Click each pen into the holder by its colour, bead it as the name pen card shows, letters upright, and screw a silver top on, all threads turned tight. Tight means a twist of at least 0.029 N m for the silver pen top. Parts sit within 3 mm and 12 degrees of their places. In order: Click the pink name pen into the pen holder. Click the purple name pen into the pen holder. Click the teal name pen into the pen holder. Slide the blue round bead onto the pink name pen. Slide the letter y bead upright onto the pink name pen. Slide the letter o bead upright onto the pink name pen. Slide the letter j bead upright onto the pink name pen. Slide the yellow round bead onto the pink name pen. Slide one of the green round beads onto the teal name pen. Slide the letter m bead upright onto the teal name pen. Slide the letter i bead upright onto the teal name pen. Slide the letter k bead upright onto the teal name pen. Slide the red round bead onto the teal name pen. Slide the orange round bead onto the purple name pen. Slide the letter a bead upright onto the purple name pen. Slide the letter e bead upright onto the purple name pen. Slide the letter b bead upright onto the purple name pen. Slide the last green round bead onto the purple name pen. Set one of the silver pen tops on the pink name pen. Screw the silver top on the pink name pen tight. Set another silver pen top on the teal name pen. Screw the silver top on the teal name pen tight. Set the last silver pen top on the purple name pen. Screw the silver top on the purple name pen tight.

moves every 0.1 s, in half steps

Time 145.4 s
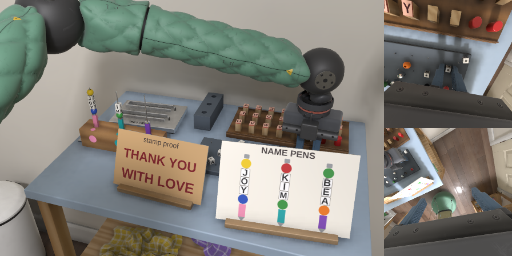C532 R587560355500600500584500446110e622533237 L557635417500600500591500458019e434548413

hold
L497494499499500498481
hold
L498498501
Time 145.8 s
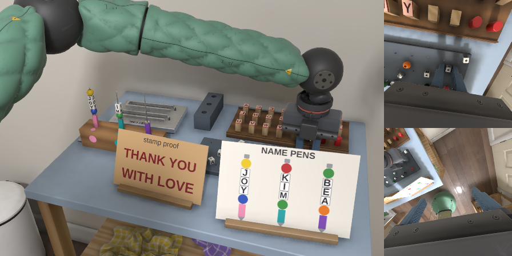C532 R587560355500600500584500446110e622533237 L557635417500600500591500458019e433548413

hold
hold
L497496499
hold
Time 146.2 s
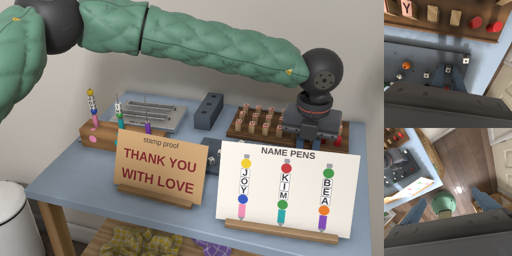C532 R587560355500600500584500446110e622533237 L557635417500600500591500458019e433548413

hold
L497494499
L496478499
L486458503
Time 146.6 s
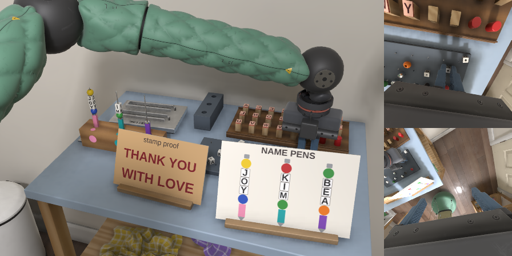C532 R587560355500600500584500446110e622533237 L557633417500600500591500458011e433548413

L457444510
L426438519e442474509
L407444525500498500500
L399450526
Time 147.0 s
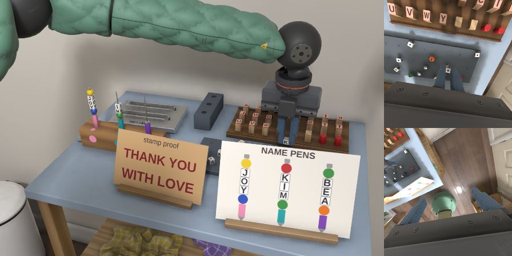C532 R586560355500600500584500446110e622533237 L543621420501600500591499459012e418540414

L401456525499498503500
L400456528499496503500e417486505
L400454528
L401456525
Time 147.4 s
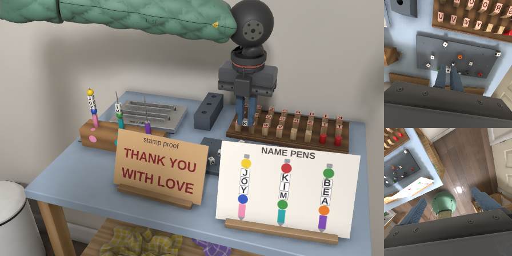C532 R587560355500600500584500446110e622533237 L524613425500600500592500461011e396536415

L397454526500498500500
L397456526e413496493
L397454526500498500500e416494490
L399454526e420500489
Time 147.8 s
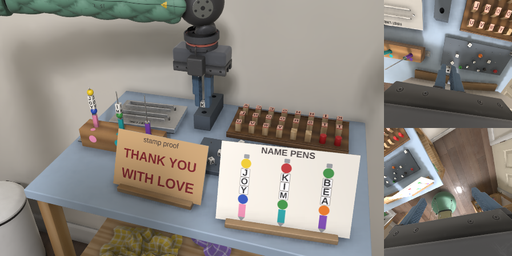C532 R587560355500600500584500446110e622533237 L499603432501600500592499462011e374534413

L399456526499498503500e424506488
L401458527499496503500e425508485
L398464528e425512483
L395474527500498500500e421516480
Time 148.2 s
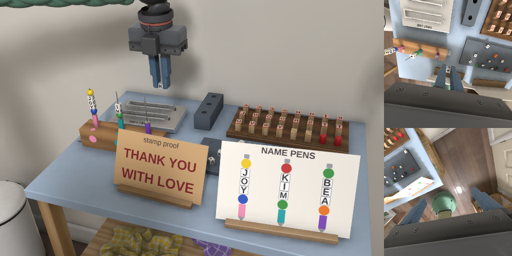C532 R586560355500600500584500446110e622533237 L477594438500600500593500464011e353535408

L395488527500498500500
L399496526
L420504521501498502500
L449506513
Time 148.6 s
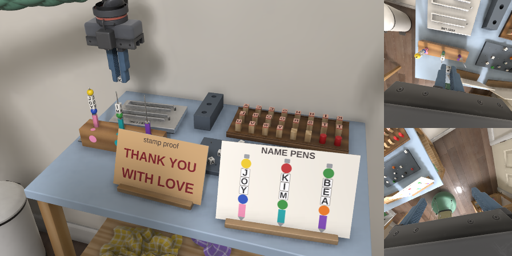C532 R586560355500600500584500446110e622533237 L456593443501600500594499465011e335541403

L478502503
hold
hold
hold
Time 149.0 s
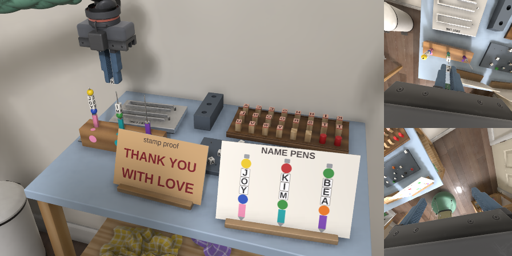C532 R586560355500600500584500446110e622533237 L453594444500600500594500465011e333543402

hold
hold
hold
L503496497
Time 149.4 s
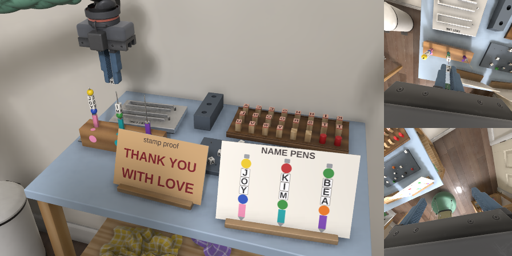C532 R586560355500600500584500446110e622533237 L453594444500600500594500465011e333543402

hold
hold
hold
L499512496e510500505
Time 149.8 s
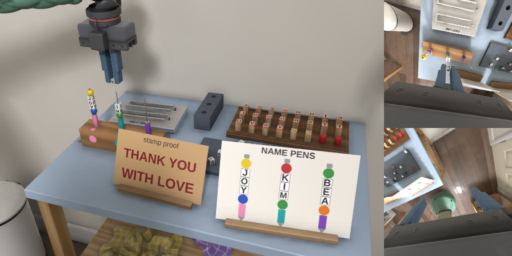C532 R586560355500600500584500446110e622533237 L453594444500600500594500465011e334543402

L501526497e511504507
L501522497e511508509
L499516498e509508508
L499520498e511510509
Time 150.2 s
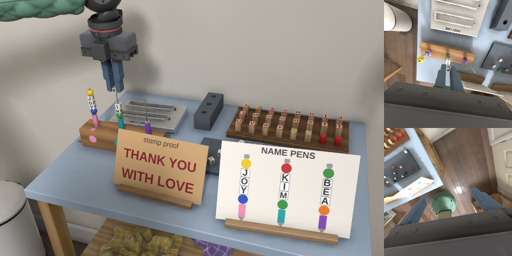C532 R586560355500600500584500446110e622533237 L453600444500600500594500465011e333544402

L499526498e511510509
L501526497e511508509
L501520497e509508508
L499514498e511506507
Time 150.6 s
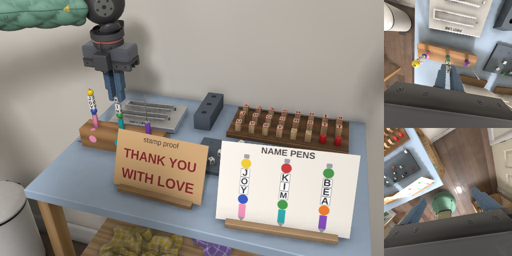C532 R586560355500600500584500446110e622533237 L453606444500600500594500465011e333546403

L499508496
hold
hold
L501498497
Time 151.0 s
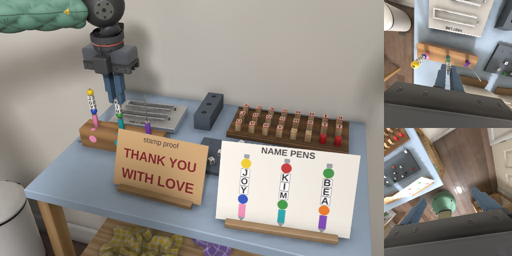C532 R586560355500600500584500446110e622533237 L453607444500600500594500465011e333546403

hold
hold
hold
L499498498500500500511
hold
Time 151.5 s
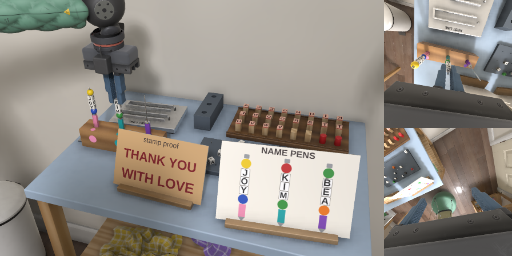C532 R586560355500600500584500446110e622533237 L453607444500600500594500465011e333546403

hold
hold
L501490497
L501474497
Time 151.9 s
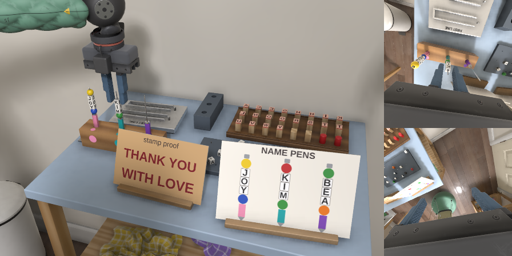C532 R586560356500600500584500446110e622533237 L453606444500600500594500465022e333546403

L506456494500496500500
L523438486500488500500
L542434480500480500500e546462510
L562456471502472499500e560462516
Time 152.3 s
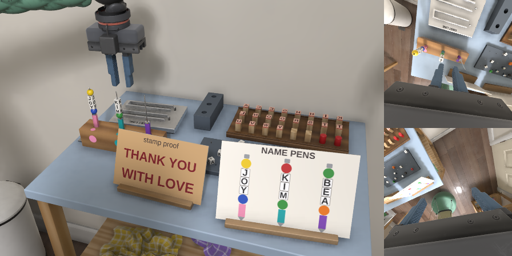C532 R586560355500600500584500446110e622533237 L458595442500600500596500473022e337541403

L573484465500466500500e570470521
L575498466500464500500e577472521
L577500466500462500500e579474520
L576504464500462500500e578478518
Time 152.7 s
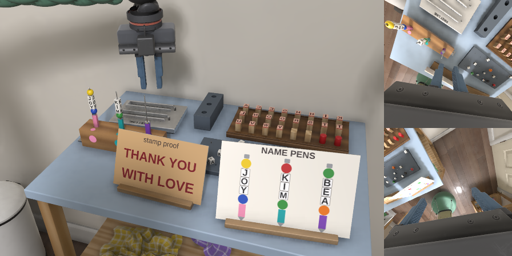C532 R586560356500600500584500446110e622533237 L477594434500600500600500504022e351534407

L574512464499464498500e580484517
L573522465499464498500e582488517
L573530465500464500500
L574534464502464499500
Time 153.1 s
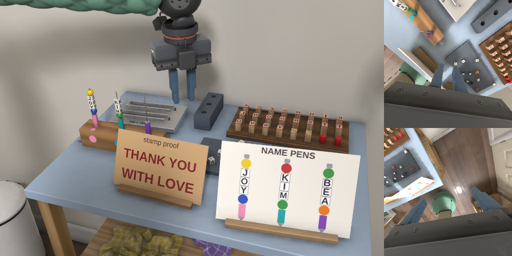C532 R586560355500600500584500446110e622533237 L494600427500600500595501531022e367530410

L575532466502464499500
L573530467499464498500e588496510
L573532465499462498500e591496507
L571530466502464499500e590500505
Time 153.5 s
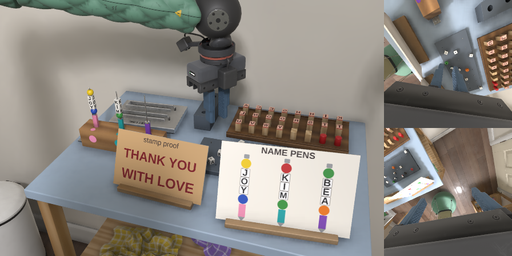C532 R587560355500600500584500446110e622533237 L508607421500600500584500554022e384527411

L573532465500464500500e594504504
L573532467499464498500e594506502
L571532467499464498500e590510499
L573532465500464500500e594512496
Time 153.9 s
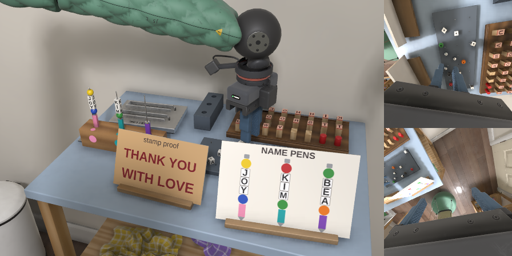C532 R587560355500600500584500446110e622533237 L527616413500600500564501577022e402527411

L573530467502464499500e595512493
L573530467501464497500e594514491
L569532468499464498500e592518490
L571534466500464500500
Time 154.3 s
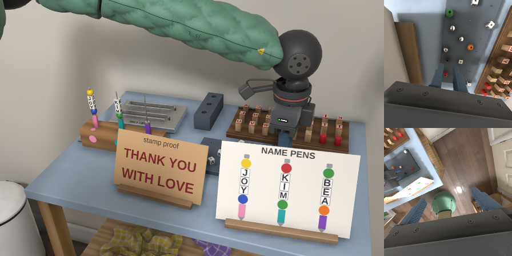C532 R587560355500600500584500446110e622533237 L544623406500600500540500592022e421527409

L566532469502468499500
L545530478501476497500
L525522487499486498500
L509508495
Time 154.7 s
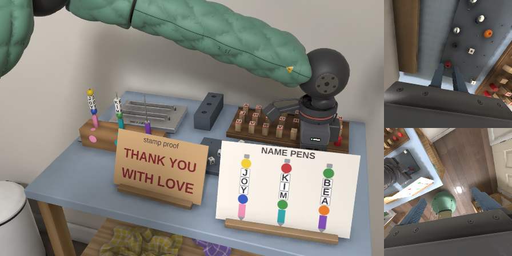C532 R587560355500600500584500446110e622532237 L553630402500600500525500597022e433530407

hold
hold
hold
hold
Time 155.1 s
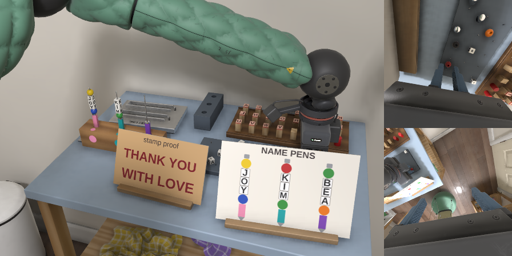C532 R587560355500600500584500446110e622532237 L553630402500600500525500597022e434530407

L497498499
L496498499
L494498502
hold
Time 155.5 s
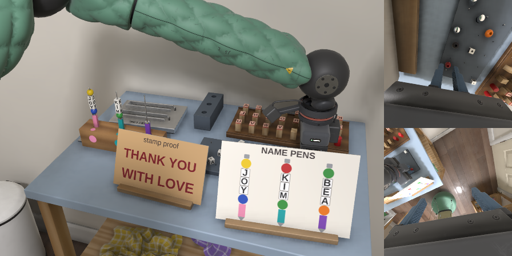C532 R587560355500600500584500446110e622532237 L553630402500600500525500597022e434530407

L496496499500498500500
L497496499
hold
L497504499
